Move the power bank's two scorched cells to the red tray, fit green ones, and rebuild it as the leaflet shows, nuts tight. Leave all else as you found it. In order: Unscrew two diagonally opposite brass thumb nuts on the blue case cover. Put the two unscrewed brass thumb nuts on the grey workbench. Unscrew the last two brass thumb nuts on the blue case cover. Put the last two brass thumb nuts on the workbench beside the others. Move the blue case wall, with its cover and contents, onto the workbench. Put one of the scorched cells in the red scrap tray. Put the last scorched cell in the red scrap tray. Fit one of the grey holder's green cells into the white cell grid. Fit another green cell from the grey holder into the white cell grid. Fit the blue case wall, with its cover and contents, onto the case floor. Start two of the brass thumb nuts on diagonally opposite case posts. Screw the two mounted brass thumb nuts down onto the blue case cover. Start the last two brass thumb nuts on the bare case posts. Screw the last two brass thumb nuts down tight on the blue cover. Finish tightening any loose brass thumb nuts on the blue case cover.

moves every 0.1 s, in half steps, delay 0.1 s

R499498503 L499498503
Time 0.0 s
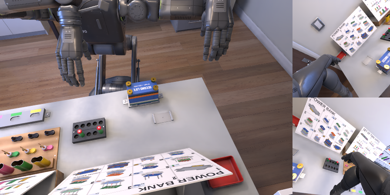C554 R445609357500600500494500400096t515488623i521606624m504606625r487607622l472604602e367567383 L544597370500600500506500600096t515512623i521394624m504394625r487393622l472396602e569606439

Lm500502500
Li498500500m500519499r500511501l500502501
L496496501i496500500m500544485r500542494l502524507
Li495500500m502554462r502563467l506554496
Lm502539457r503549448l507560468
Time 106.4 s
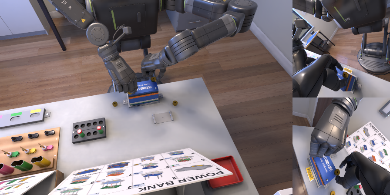C554 R479638360500600500563500423014t515526624i516568626m506543574r490540566l479540559e407540403 L503638375500600500585500448015t515474624i516432626m507457574r490460566l479461560e581596407

R500500500499564498500e513522467 L498500501499562498500
R499504503499568498500e523528461 L498504501499566498500
R499508503500556500500e524530462 L499508503500554500500
R501514502501536502500e518530465 L499514503500536500500
R501516502500520500500e510526470 L501516502500520500500
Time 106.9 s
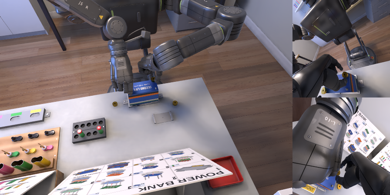C554 R479639360500600500513499401014t515526624i516568626m506543574r490540566l479540559e411546395 L503639375500600500546500411015t515474624i516432626m507457574r490460566l479461560e569598399

R499514503500510500500e504520477 L501512502499510498500
Re501514487 L499508503
R499502503
L499498503500500500500
hold
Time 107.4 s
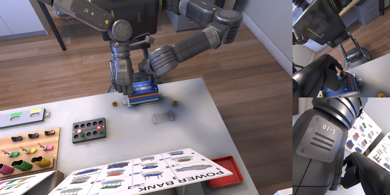C554 R479642360500600500503500400014t515526624i516568626m506543574r490540566l479540559e412550390 L503642375500600500537500407015t515474624i516432626m507457574r490460566l479461560e567599398

Rt500501500i499498500 Lt500499500i500503499
R501498502500498500500t500504500i499495500 L500498500500498500500t500496500i500507499
R501498502500496500500i500495500e489512489 L500498500500494500500i500506500
R501498502500494500500t500504500i501494500e480520482 L499498503500492500500t500496500i500504500
R498498501500492500500t500499500i500498499e481520484 L499498503500492500500t500497500i500499500
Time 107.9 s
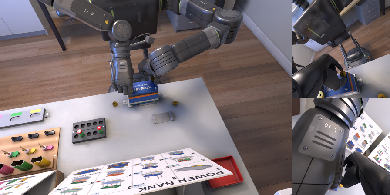C554 R479642360500600500505500400010t515529624i515564626m506543574r490540566l479540559e412551389 L503642375500600500539500408010t515471624i515436626m507457574r490460566l479461560e568599398

R498498501500490500500t501505499i501493498m500500499e484512491 L498498501500492500500t500497500
R499498503500486500500t501512497i502487496m500500497r500500497l500500497 L501498502500488500500t500496499i501507498
R499498503500474500500t502518494i503483494 L499498503500474500500t501491497i502515496m500500497r500500497l500500498
R499498503500462500500t501516495m500500497r500500497 L499498503500460500500t502485495i503520494l501500497
R499498503500446500500t501516495i502483494m500500497r500500497l501501498 L501498502500446500500t502485495m500500497r500500497
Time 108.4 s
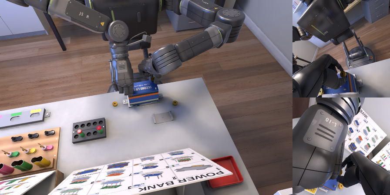C554 R479642360500600500518500402007t515531624i516562625m506543572r490540563l479540557e406554387 L503642375500600500550500413007t515469624i516437625m507456574r490460565l479461559e570599399

R501498502499434498500m500500497l501501498e438524501 L501498502500434500500i502517494m500500497r500500497l501499497e551496536
R501498502499428498500i503483494m500500497r500500497l501501498e433532499 L501498502498428501500m500500497
R499496503500426500500m500500497r500500497l500500498e432550491 L501498502498426501500m500500497r500500497l500500498
R499498503500428500500 L500498500500428500500t502484495m500500497r500500497l500500498
R501498502500430500500m500500497r500501498l500500498 L500498500500430500500
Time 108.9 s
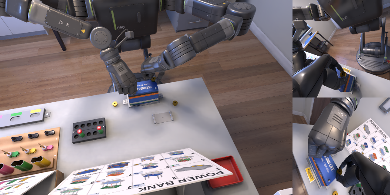C554 R479642360500600500569500427006t516531624i515561625m507544567r490540559l479541554e390562386 L503642375500600500589500455006t515469624i515439625m507456568r490460560l479460555e582598409

R501496502500430500500e461570479 L501498502498430501500m500500497r500499498l500499498
R499498503499430498500e458602470 L501498502498430501500
R498498501499428498500m500501498r499501499l500501499 L501498502500428500500m500500497r500499498l500499498e524464538
R498498501500426500500 L501498502500428500500
R498498501500424500500 L501498502498426501500
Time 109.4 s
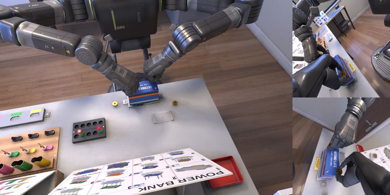C554 R479642360500600500598500482006t516531624i515561625m507544564r490541557l479541552e381581381 L503642375501600500598499518006t515469624i515439625m507456564r490459557l479459552e591592419

R498498501500424500500t499515495r500501499 L501498502500426500500m500499499r499498499l500499499
R498498501498424501500 L499498503500426500500e493456509
R498498501498424501500 L499498503500426500500
R498498501498426501500e555516476 L499498503500426500500
R498498501499424503500 L501498502500424500500
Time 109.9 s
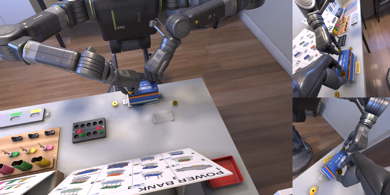C554 R479642360501600500588499548006t516532624i515562625m507545563r490542556l478542551e388594374 L503642375500600500567500575007t515469624i515439625m507455563r490457556l478458551e591582423

R498498501499426503500 L499498503500424500500e459466469
R499498503501424502500 L499498503500424500500
R498498501498426501500e571502484 L499498503502424499500
R498498501498426501500e571490489 L499498503502424499500
R499498503498426501500 L499498503499426498500
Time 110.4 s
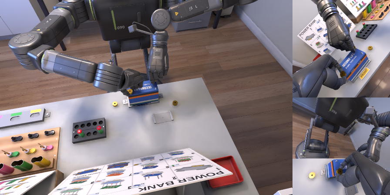C554 R479642360501600500538499592006t515532624i515562625m507545563r490542556l478542551e404597368 L503642375499600500504500600007t515469624i515439625m507455563r490457556l478458550e580573415

R499498503499426503500e569496496 L499498503499426498500e427476463
R501498502499426503500 L499498503500426500500
R501498502498426501500e559484502 L499498503500426500500
R499498503500434500500e550468506 L499498503502434499500
R498498501500448500500e536462509 L499498503502448499500
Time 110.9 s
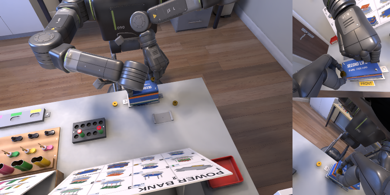C554 R479642360500600500472500596007t515531624i515561625m507545563r490542556l478542551e421594367 L503642375499600500441500581007t515469624i515439625m507455563r490457556l478458550e562568405

R499498503500466500500 L499498503500466500500
R499498503 L499498503499484498500
R501498502498496501500
L498498501500500500500
hold
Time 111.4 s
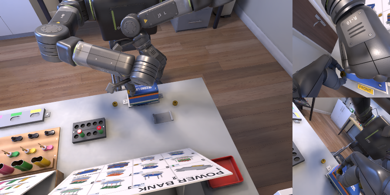C554 R479642360500600500447500585007t515531624i515561625m507545563r490542556l478542551e426590369 L503642375500600500421500562007t515469624i515439625m507455563r490457556l478458550e555568403

Rt500508498i501491498 Lt500492498i501508498
R498496501t499500500i500500501 L501496502t501500500i500500501
R498490501500504500500t500499500i500501500 L501490502500504500500t500501500i500499500
R499484503500508500500t500499500i500501499e499488503 L501484502500508500500t500501500i500499500
R499480503500526500500t500498500i500501499e490488502 L499482503500526500500t500502500i500498499
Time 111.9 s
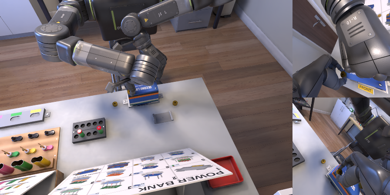C554 R479641359500600500449500586009t515530624i515563626m507545563r490542556l478542551e426589369 L503641375500600500423500563010t515471624i515437626m507455563r490457556l478458550e556568403

R499482503500552500500t500497500i500502500e472492500 L499482503500552500500t500502500i500497500
R499486503500580500500i500504500m500499503r500499502l500499502e450496499 L498486501500580500500t500503500i500496500m500501504r500501504l500501503
R501492502499600498500m500499507r500498506l500499503e427496501 L500490500500600500500e594520546
R500494500499610498500m500500505e410494506 L501494502501610502500m499500506r500502507l501502506e607534556
R498494501499612498500t500499500m500500503l501498504 L500494504499612503500m499500505l501501503
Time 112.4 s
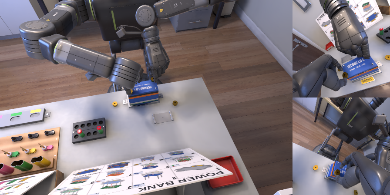C554 R479638359500600499511501599014t515527624i515567625m507543568r490540560l478541554e416587369 L503638375500600501476499597014t515474624i515433626m507456566r490458559l478459553e569568410

R497496503499608498500m500500502r500500502e403486522 L500498504498608501500m500500503r500499503l501502503e586544558
R499498503501598497500r500500502l501499503 L499498503498598501500m500500502r500500502l501501503
R499498503501590497500m500500502r500500502l500500502e428474529 L498496501499588503500m500500502r500500502e547534537
R498498501499584498500m500500502r500500502l500500502 L500498500501584502500m500500502
R498496501499580498500m500500502r500500502e451460535 L500498500501580502500m500500502r500501501
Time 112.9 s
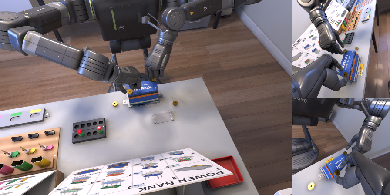C554 R479638360499600500585501553014t515526624i515568625m507543571r490540564l479539558e393582375 L503638375501600500561500579014t515474624i515432626m506456571r490459565l479461559e589578423

R499498503499578498500m499500502l500500501e475476523 L500498500501580502500m500500502r500501501e511534496
R499498503499580498500m499500502e480432542 L500498500500580500500m500500502
R499500503499586498500m500500502 L500500500500586500500m500500502l500500501
R501492502497584499500e542370567 L499496503499586503500
R500500506500566500500e561388562 L500502504501568502500
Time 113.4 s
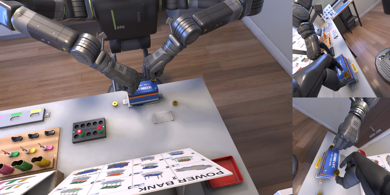C554 R479638359500600500598500482014t515526624i515568625m506543574r490540566l478539559e385566386 L503637375500600500598500517014t515474624i515432626m506457574r490460566l479461560e591587421

R501496502500550500500 L501498502500550500500
R498496501500540500500 L500498500500540500500
R498498501500538500500e559446541 L498498501500538500500
R499498503500536500500e540470525 L499498503499536498500
R499498503500538500500e531480518 L498498501499538498500
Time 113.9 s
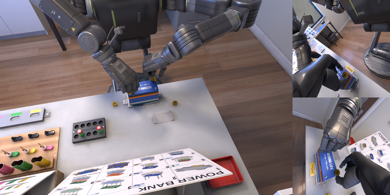C554 R479638360500600500582500443014t515526624i515568625m507543574r490540566l478539559e402543400 L503638375500600501597501474014t515474624i515432626m506457574r490460566l479461560e586594413

R499498503500546500500e532482515 L498500501500544500500
R501498502500554500500e523492504 L498500501500552500500
R501498502500558500500e512508487 L501498502500558500500
R500498500499560498500e507518474 L499498503500558500500
R500500500499564498500e514522466 L498500501500562500500
